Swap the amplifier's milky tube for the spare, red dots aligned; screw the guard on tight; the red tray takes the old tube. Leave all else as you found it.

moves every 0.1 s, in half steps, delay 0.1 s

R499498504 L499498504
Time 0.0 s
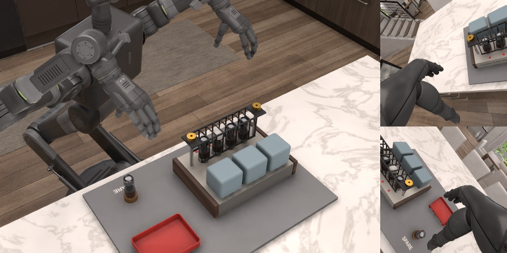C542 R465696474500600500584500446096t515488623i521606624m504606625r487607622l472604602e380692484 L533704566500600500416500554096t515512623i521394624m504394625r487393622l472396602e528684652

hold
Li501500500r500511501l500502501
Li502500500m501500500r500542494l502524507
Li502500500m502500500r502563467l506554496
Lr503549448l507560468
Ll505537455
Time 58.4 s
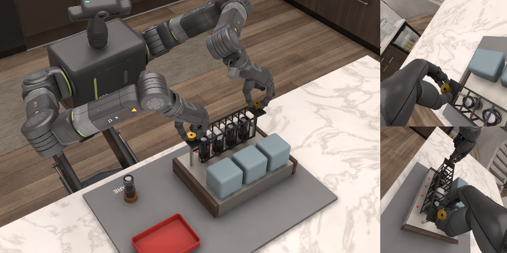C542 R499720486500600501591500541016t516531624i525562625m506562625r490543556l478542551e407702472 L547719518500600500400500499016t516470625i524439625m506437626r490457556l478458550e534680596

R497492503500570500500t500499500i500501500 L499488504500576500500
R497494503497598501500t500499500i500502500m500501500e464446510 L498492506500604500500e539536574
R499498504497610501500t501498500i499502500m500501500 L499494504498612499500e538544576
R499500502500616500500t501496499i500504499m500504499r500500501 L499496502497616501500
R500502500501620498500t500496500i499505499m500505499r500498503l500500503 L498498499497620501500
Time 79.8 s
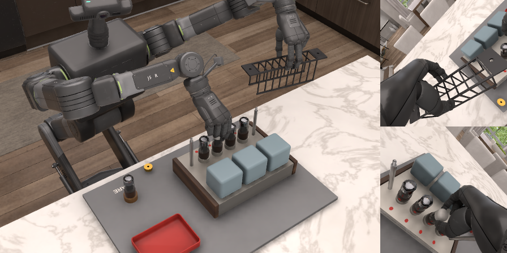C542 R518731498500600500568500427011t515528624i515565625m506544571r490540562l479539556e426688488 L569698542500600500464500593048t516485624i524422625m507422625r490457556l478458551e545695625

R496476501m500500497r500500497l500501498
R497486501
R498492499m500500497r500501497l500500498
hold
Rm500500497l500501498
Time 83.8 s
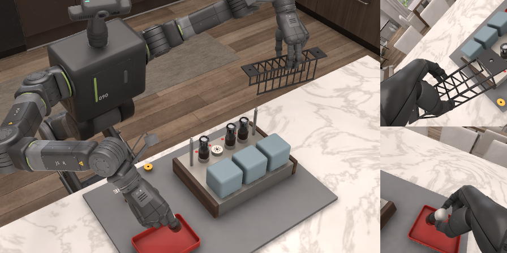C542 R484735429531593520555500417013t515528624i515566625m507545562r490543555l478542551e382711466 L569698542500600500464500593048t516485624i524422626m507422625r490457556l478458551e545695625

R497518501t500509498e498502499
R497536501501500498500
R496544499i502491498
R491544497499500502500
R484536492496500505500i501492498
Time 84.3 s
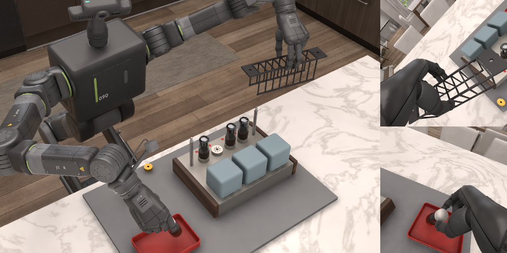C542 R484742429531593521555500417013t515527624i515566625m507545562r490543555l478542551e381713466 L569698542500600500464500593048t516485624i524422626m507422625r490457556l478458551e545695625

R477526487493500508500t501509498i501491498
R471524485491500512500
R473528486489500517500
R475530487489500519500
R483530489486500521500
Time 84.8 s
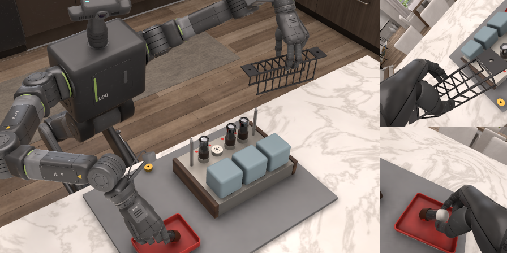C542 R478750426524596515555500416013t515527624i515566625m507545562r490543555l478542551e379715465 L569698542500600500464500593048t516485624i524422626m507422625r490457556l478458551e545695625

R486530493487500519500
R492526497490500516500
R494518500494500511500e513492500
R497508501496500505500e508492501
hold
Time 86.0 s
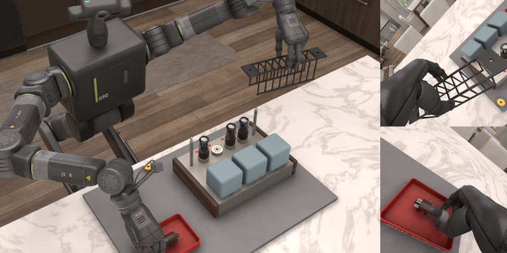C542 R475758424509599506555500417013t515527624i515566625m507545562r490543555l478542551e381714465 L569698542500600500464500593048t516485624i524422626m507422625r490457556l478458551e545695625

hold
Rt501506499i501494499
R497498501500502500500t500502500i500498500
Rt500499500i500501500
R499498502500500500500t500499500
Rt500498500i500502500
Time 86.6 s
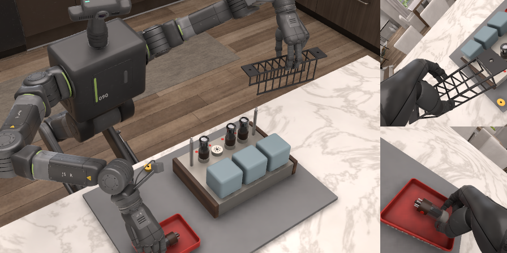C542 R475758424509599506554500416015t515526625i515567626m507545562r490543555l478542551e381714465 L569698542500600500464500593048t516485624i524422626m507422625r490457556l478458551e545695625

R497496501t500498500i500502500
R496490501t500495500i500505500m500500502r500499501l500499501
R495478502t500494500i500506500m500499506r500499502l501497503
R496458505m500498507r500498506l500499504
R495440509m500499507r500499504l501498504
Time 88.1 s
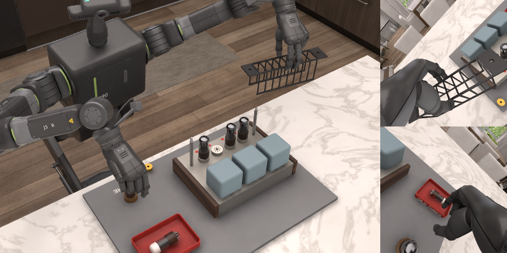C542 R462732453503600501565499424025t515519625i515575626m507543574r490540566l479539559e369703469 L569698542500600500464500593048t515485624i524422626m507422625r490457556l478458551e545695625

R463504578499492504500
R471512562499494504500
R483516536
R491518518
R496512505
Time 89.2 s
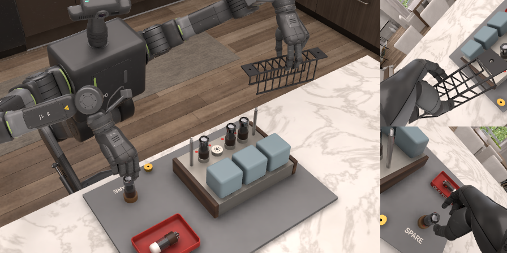C542 R456736468500600500568499427025t515519625i515575626m507543574r490540566l479539559e362703471 L569698542500600500464500593048t515485624i524422626m507422625r490457556l478458551e545695625

R497538503500502500500
R497536501 Lt503470493
R497526501t500504500i500496500
R497512501500502500500t500506500i500494500
Ri500494500
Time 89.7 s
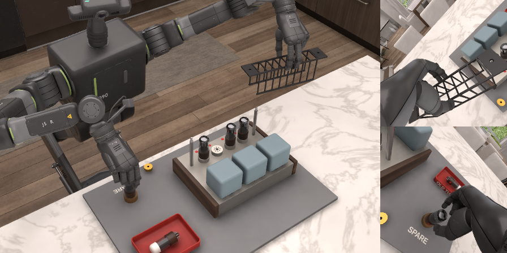C542 R455744468500600500567500426024t515520625i515574626m507543574r490540566l479539559e361706470 L569698541500600500464500593048t515485624i524422626m507422625r490457556l478458551e545695625

Rt500505500i500494500
Rt500505500i500494500
R497498501500498500500t500505500i500493500
Rt501507498i501491498
Rt502523492i504477491m500500498r500500498l500500498
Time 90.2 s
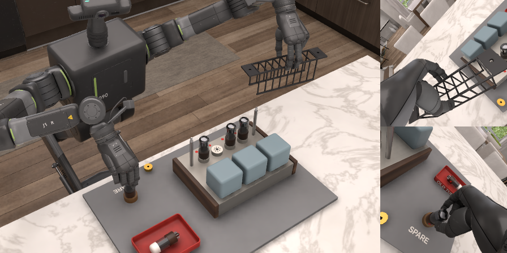C542 R455745469500600500567500425014t515526625i515567626m507543574r490540566l479539559e362706470 L569698542500600500464500593048t515485624i524422626m507422625r490457556l478458551e545695625

Rt504537484i507465482m500500497r500500497l501500497
Rt505541480i507462479m500500497r500500497
Rt505541480i507461479m500500497r500500497l501501497
Rm500500497r500500497
R497492501t505540481m500500497r500500497l500500498
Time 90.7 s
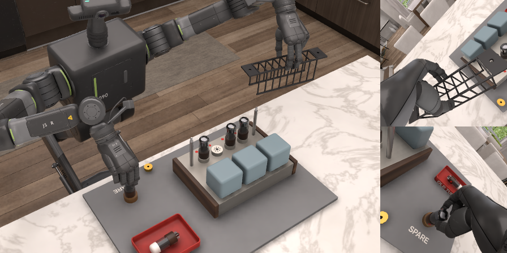C542 R455745469500600500567500426011t515528624i516564625m507544570r490540562l479539556e362707470 L569698542500600500464500593048t515485624i524422626m507422625r490457556l478458551e545695625

R497482501m500500497r500500497l500500498e499486504
R497468501
R497452501m500500497r500501497l500501498
R510442514
R528438536
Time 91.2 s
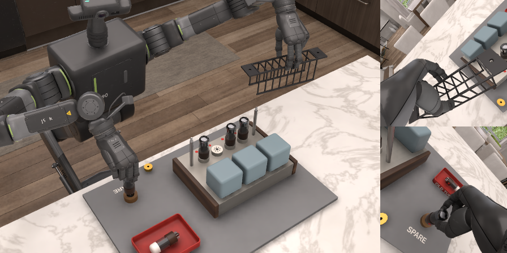C542 R455740469500600500567500426011t515529624i516565625m507544566r490540558l479540553e362704471 L569698542500600500464500593048t515485624i524422626m507422625r490457556l478458551e545695625

R545444557m500501498r499501499l500501499
R555448567
R559452571e578446513
R563456572r500502499e580446519
R566466569500498500500e585454523
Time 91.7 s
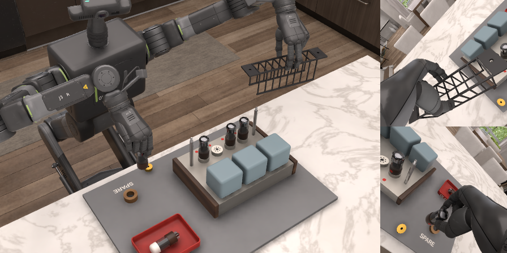C542 R466726481500600500567500426011t515529624i516565625m507545563r490542556l478541551e377693472 L569698542500600500464500593048t515485624i524422626m507422625r490457556l478458551e545695625

R574478565e592466523
R580488561501498498500e593474525
R585492559e595478530
R583498558e593482536 L496496501
R584500556e594486540
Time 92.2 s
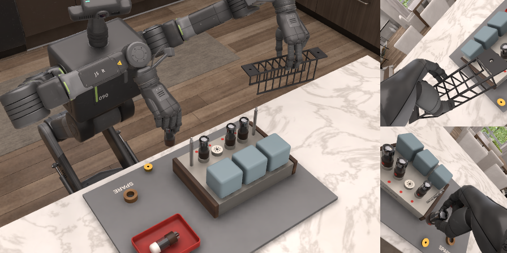C542 R486721497500600500568500427011t515529624i516565625m507545563r490543556l478541551e399684478 L569698542500600500464500593048t515485624i524422626m507422625r490457556l478458551e545695625

R585498552e591490544
R587496547501498498500e587496547
R584500520
R576502479
R559504449
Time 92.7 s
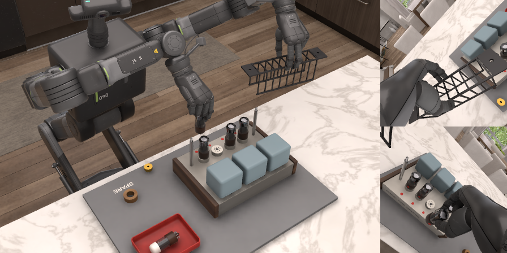C542 R508722509500600500569501427011t515529624i516565625m507545563r490543556l478541551e421682489 L569698542500600500464500593048t515485624i524422626m507422625r490457556l478458551e545695625

R539510446
R520514463
R507518481
R499514496
R496508499
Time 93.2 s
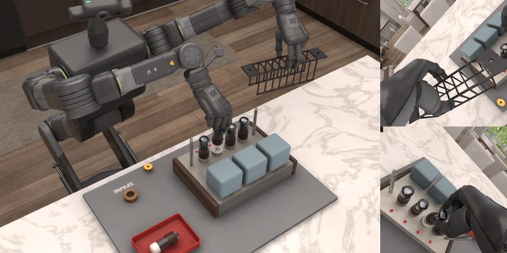C542 R518725499500600501569501427011t515529624i516565625m507545563r490543556l478541551e426687489 L569698541500600500464500593048t515485624i524422626m507422625r490457556l478458551e545695625

hold
R496498501
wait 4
R496496501
hold
hold
R496498501
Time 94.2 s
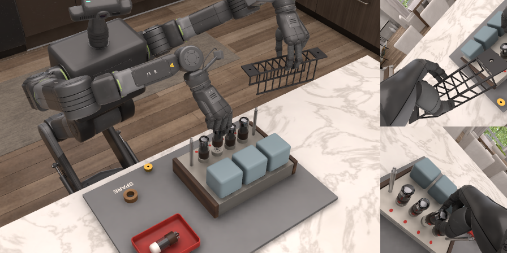C542 R518726499500600500568500427011t515529624i516565625m507545563r490543556l478541551e426688489 L569698542500600500464500593048t515485624i524422626m507422625r490457556l478458551e545695625

R496502501500504500500
R496508501
R497510501
R498510499e503498503
R496510499e502500501
R496510501
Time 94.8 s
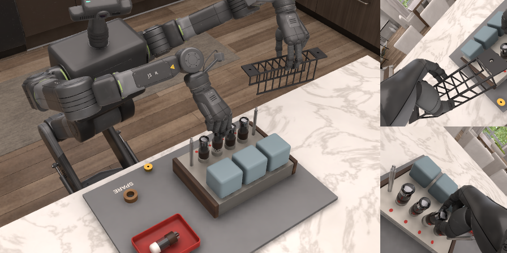C542 R518728499500600500567500426011t515529624i516565625m507545563r490543556l478541551e426688489 L569698542500600500464500593048t515485624i524422626m507422625r490457556l478458551e545695625

R496510501
R497510501
R497510501
R497506501
R496496501
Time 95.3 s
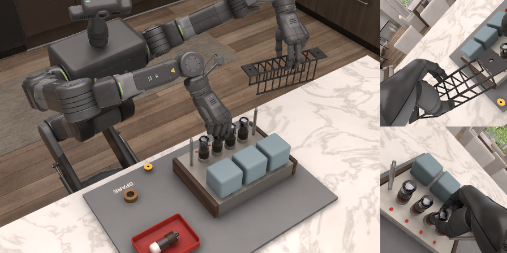C542 R518731499500600500567500426011t515529624i516565625m507545563r490543556l478541551e426689488 L569698542500600500464500593048t515485624i524422626m507422625r490457556l478458551e545695625

hold
hold
hold
hold
hold
R496500501
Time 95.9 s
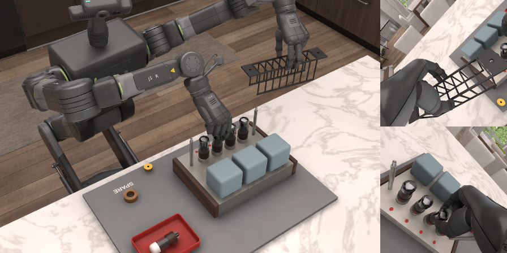C542 R518731499500600500567500426011t515529624i516565625m507545563r490543556l478541551e426689488 L569698542500600500464500593048t515485624i524422626m507422625r490457556l478458551e545695625

R496504501
R497508501
R498510499
R498512499
R496516499
R496518501
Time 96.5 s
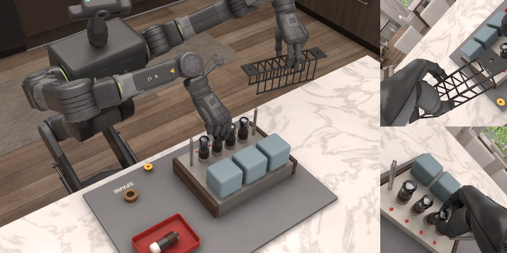C542 R518731499501600500567500426011t515529624i516565625m507545563r490543556l478541551e427689488 L569698542500600500464500593048t515485624i524422626m507422625r490457556l478458551e545695625

R496520501
R498522499
R498526499
hold
hold
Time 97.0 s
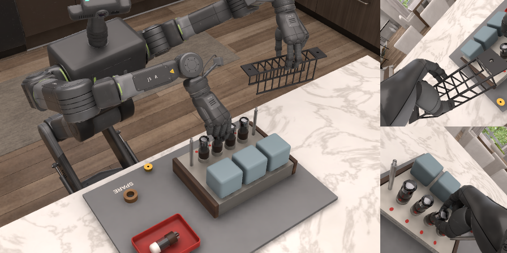C542 R518732499501600500567499426011t515529624i516565625m507545563r490543556l478541551e427690487 L569698542500600500464500593048t515485624i524422626m507422625r490457556l478458551e545695625

hold
R496520499
R496512499 Lt504470493
R498508499
R498502499
R496496499
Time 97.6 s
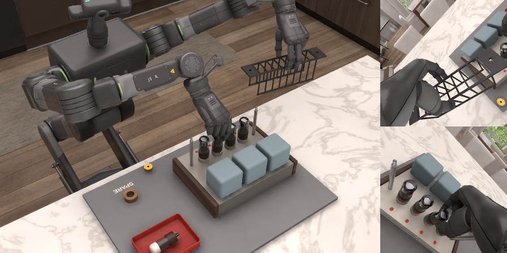C542 R518732499500600500567500426011t515529624i516565625m507545563r490543556l478541551e427690488 L569698542500600500464500593048t517485624i524422626m507422625r490457556l478458551e545695625

R496490501
hold
hold
hold
Lt501470493m499514497
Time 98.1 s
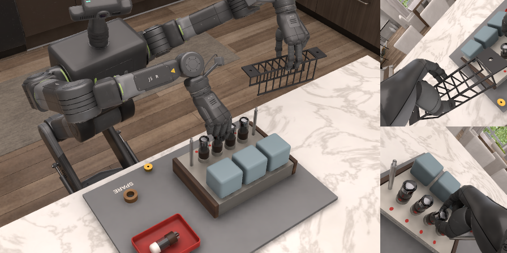C542 R518731499500600500567500426011t515529624i516565625m507545563r490543556l478541551e427690488 L569698542500600500464500593048t517485624i524422626m507422625r490457556l478458551e545695625

hold
R496496501
hold
hold
hold
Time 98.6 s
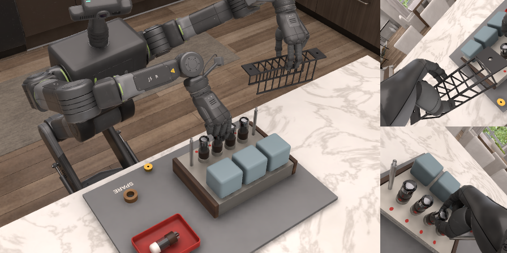C542 R518731499500600500567500426011t515529624i516565625m507545563r490543556l478541551e426690488 L569698542500600500464500593048t516485624i524422626m506422626r490457556l478458551e545695625

R496494501t503525491i504474490
R496492501500502500500t500504499i500495499
R497492501t500499500i499501500 Lt500470493
R497492501500500500500t499499500i498501500
Rt500499500i500502500
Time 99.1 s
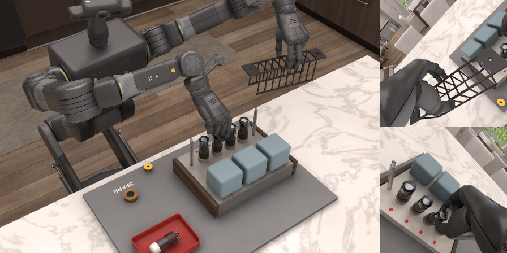C542 R518731499500600500567500425014t515526624i516567626m507545563r490543556l478541551e427689488 L569698542500600500464500593048t515485624i524422626m506422626r490457556l478458551e545695625

Rt500499500i500502500
R497490501t500493499i501507499m500499503r500498502l500499501
R497476501t500490500i500509500m500499507r500499504l500499503
R496452501t500492500i500506500m500498507r500498507l501497504
R489436502i499503500m499500506l501499505 L494494500
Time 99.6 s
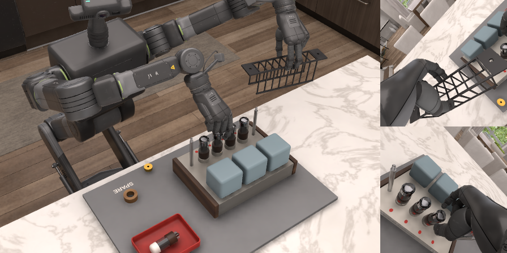C542 R518727499500600500567500426026t515519624i516576626m507543568r490542559l478540553e427689488 L569698542500600500464500593048t514485624i524422626m506422626r490457556l478458551e545695625

R462434510500498500500t500499500m499500505r500500504 L489494496
R432446518498496499500r500500502l500500503 L479494486500498500500
R405468521r500500502e429474474 L463494472500496500500
R392486516500496500500l500500502e421484467 L447494457500494500500
R390500505502494501500r500499501e414494462 L434494446501492498500
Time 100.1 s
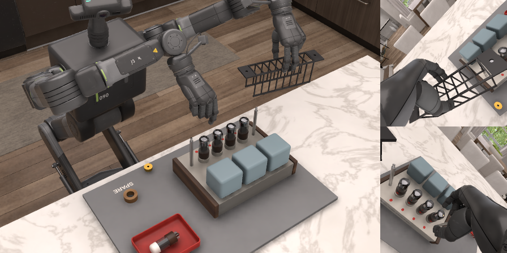C542 R505716502501600499568499427029t515517624i515577626m506543574r490541565l478539558e418682487 L565698538500600500462500593048t514485624i523422626m506422626r490457556l478458551e545694624

R390506492502494501500r500499501 L426494439500490500500
R394512481500494500500 L421494435500490500500
R395514473499496502500 L422494433500490500500t503470493m500515496
R396516469499496502500 L420494433500490500500e479468446
R397514467501496503500 L420494435498490499500e476466444
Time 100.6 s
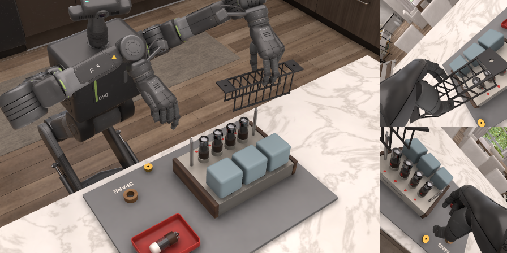C542 R479718498501600499572499430029t515517624i515577626m506543574r490540566l478539559e395684477 L547698522500600500455500589048t514485624i524422626m506422626r490457556l478458551e543689613

R407514470502494501500 L420494435498490499500e472468441
R419510477 L420494435500490500500e469470433
R442508483 L423496436500490500500e465472432
R464504489499498502500 L429502442500490500500e467478439
R484502496 L454526462e484494462
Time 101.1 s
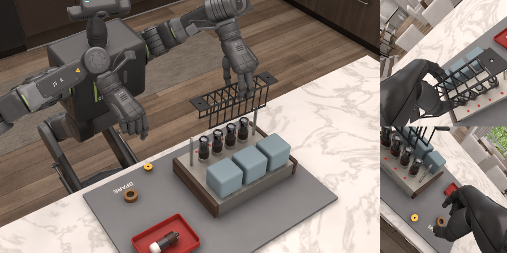C542 R459721492501600500574499432029t515517624i515577626m506543574r490540566l478539559e373692473 L527698506500600500447500585048t515485624i524422626m506422626r490457556l478458551e535681598

R495498502 L477548481
L494566498
L499568504
L501560504
L499550504
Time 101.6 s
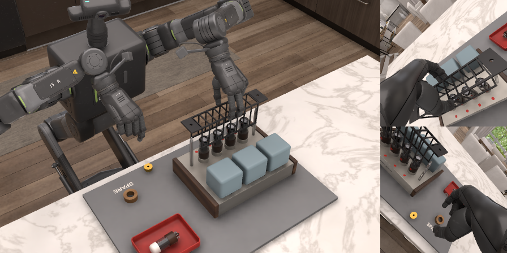C542 R458722492500600500574500433029t515517624i515577626m506543574r490540566l478539559e371693473 L523712502500600500446500584048t515485624i524422626m506422626r490457556l478458551e536684594

R497498501 L499534502
L499524502
L499510502
hold
hold
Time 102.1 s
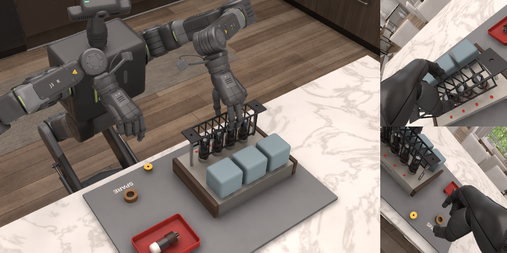C542 R458722491500600500574500433029t515517624i515577626m506543574r490540566l478539559e371693473 L523719501500600500446500584048t515485624i524422626m506422626r490457556l478458551e539688594

hold
hold
R501498503 L501494504
Le497492503
R501498503
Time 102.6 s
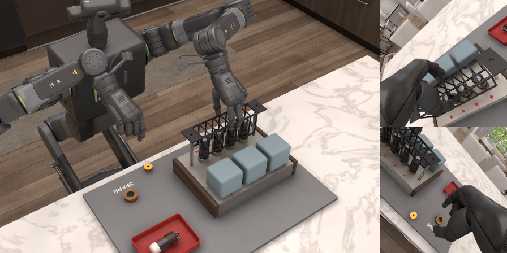C542 R458722491500600500574500433029t515517624i515577626m506543574r490540566l478539559e371693473 L523719502500600500446500584048t515485624i524422626m506422626r490457556l478458551e539688595

Lt504470493m499516495
hold
hold
Ri500501500m500500501
Rt500493501i501508501m500501512
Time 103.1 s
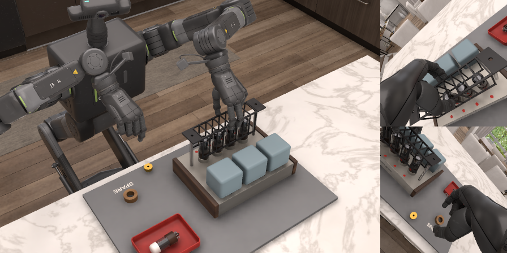C542 R458722491500600500574500433029t515517624i515577626m506543574r490540566l478539559e371692473 L523719502500600500446500584048t517485624i523422626m506422625r490457556l478458551e538687595

Rt500483501i504518501m499511532
Rt500476499i505523499m499540546
Rt500479498i506519498m501559536 Lt501470493m500515496
Rt500487498i505511498m501545516
Rm501527502
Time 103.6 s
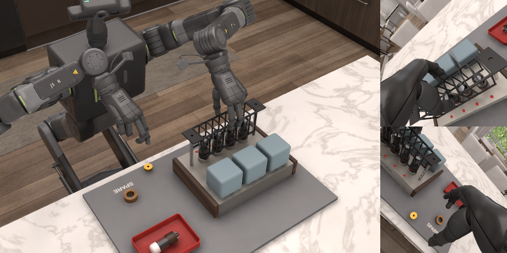C542 R458722491500600500574500433092t515490624i521604625m505590625r490540566l478539559e371692473 L523719502500600500446500584048t517485624i523422626m506422625r490457556l478458551e538687595

hold
hold
L499498502501500498500
L499500502501504496500t500470493
L497502501
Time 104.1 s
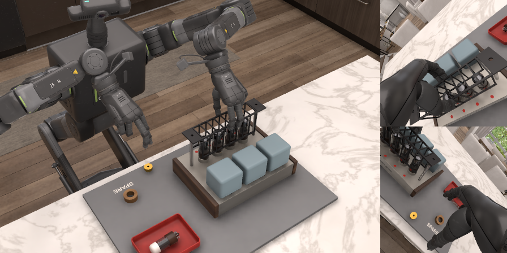C542 R458722491500600500574500433096t515488623i523606624m506606625r490540566l478539559e371692473 L523719502501600500446500584048t516485624i523422626m506422625r490457556l478458551e538687595

L497504501501504498500
L499506502
L499508502
L499510504
L499496502
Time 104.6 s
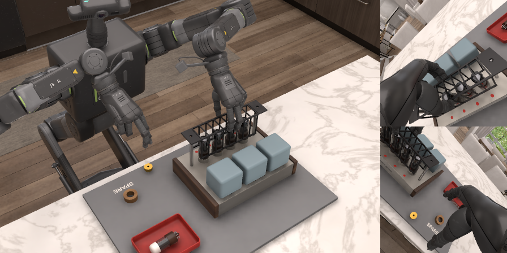C542 R458722492500600500574500433096t515488623i523606624m506606625r490540566l478539559e371692473 L523721502502600501448501585048t515485624i523422626m506422626r490457556l478458551e539688595

hold
hold
hold
L499496504
hold
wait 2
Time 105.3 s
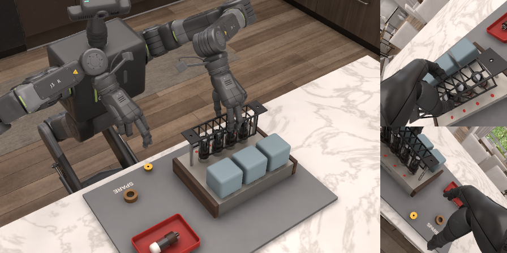C542 R458722491500600500574500433096t515488623i523606624m506606625r490540566l478539559e371692473 L523721502502600501448500585048t515485624i524422626m507422625r490457556l478458551e539688595

hold
hold
hold
hold
hold
hold
hold
hold
hold
hold
hold
Lt503470493m500515495
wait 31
Lt504470493
hold
hold
hold
hold
hold
hold
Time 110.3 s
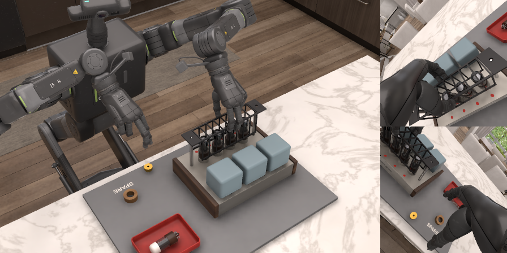C542 R458722491500600500574500433096t515488623i523606624m506606625r490540566l478539559e371692473 L523721502502600501448500585048t517485624i524422626m507423625r490457556l478458551e539688595

hold
Lt501470493
L499494504500498500500
L499494504500496500500
L497492503500496500500
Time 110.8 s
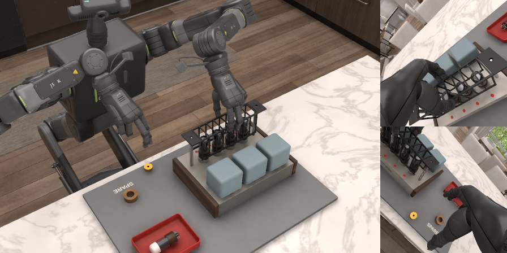C542 R458722491500600500574500433096t515488623i523606624m506606625r490540566l478539559e371692473 L523721502502600501448500585048t517485624i524422626m507423625r490457556l478458551e539688595

L497492501500496500500
L497496501
L499502502
L499506502
L499506502
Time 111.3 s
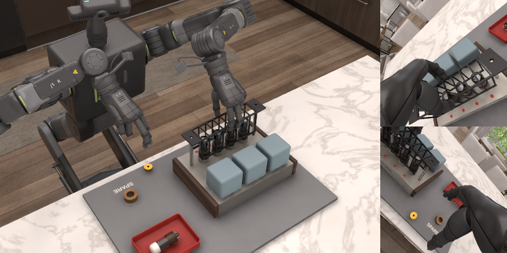C542 R458722491500600500574500433096t515488623i523606624m506606625r490540566l478539559e371692473 L523721502502600501445500584048t516485624i524422626m507422625r490457556l478458551e538687594

L499506502
L499506504
L499506504
L499510504
L499496502
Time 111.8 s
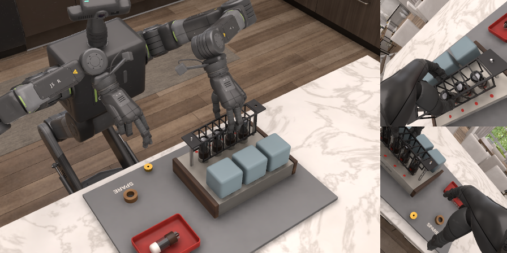C542 R458722491500600500574500433096t515488623i523606624m506606625r490540566l478539559e371692473 L523722502502600501445500584048t516485624i524422626m507422625r490457556l478458551e539688595

Lt501470493i499514498
hold
hold
hold
hold
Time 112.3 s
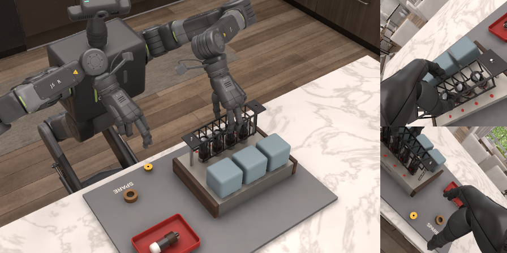C542 R458722491500600500574500433096t515488623i523606624m506606625r490540566l478539559e372693473 L523722502502600501445500584048t515485624i524422626m507422625r490457556l478458551e539688594

hold
hold
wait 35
Lt503470492m499515496
hold
hold
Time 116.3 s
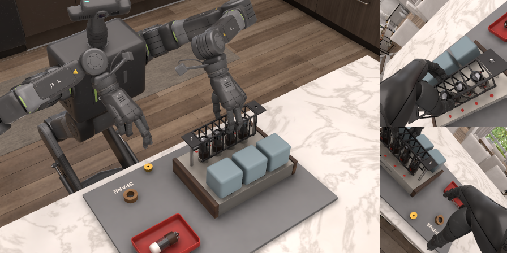C542 R458722491500600500574500433096t515488623i523606624m506606625r490540566l478539559e371692473 L523722502502600501445500584048t515485624i524422626m507422625r490457556l478458551e539688594

hold
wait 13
L499498502
L499500502499500502500
L499502502499500504500
L501502503
